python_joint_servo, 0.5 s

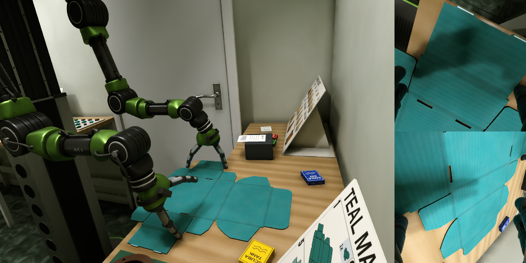R joints -1 12 80 -1 -80 -79, 601 -127 865, 27 63 -73, 0 76 65, 126, tips 0 -75 146, 12 74 147, -12 74 147. L joints -6 8 83 -14 -63 -150, 541 184 826, -16 -6 -99, 93 33 -17, 126, tips 0 76 145, 12 -74 146, -12 -74 146. Torso joints 717. Base. Camera 894 -593 1247, -41 86 -31, 91 39 -13
right.servo_j([-0.016, 0.207, 1.400, -0.011, -1.390, -1.377])
right.gripper.move(0.126)
right.move_thumb(0.000, -0.075, 0.146)
right.move_index(0.012, 0.074, 0.147)
right.move_middle(-0.012, 0.074, 0.147)
left.servo_j([-0.110, 0.134, 1.448, -0.250, -1.106, -2.627])
left.gripper.move(0.126)
left.move_thumb(0.000, 0.076, 0.145)
left.move_index(0.012, -0.074, 0.146)
left.move_middle(-0.012, -0.074, 0.146)
torso.move(0.717)
base.move(0.000, 0.000, 0.000)

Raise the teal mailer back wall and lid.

right.servo_j([-0.015, 0.065, 1.571, -0.002, -1.427, -1.379])
right.move_thumb(0.000, -0.076, 0.145)
left.servo_j([-0.124, -0.002, 1.601, -0.250, -1.139, -2.620])
left.move_thumb(0.000, 0.073, 0.146)
left.move_index(0.012, -0.073, 0.147)
left.move_middle(-0.012, -0.073, 0.147)
